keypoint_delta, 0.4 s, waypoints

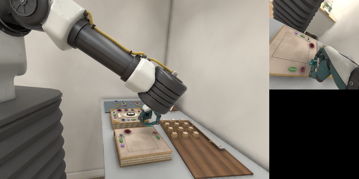R 88 325 638, 0 100 1, -100 0 8, 12, tips 18 28 107, 18 64 108, 6 45 63, -10 43 56, -22 42 51. Base. Camera 398, 1 23 97, 100 -5 0

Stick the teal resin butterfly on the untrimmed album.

R540502417487500506511500492t500509495i502490495m500500500r500500500l501500500
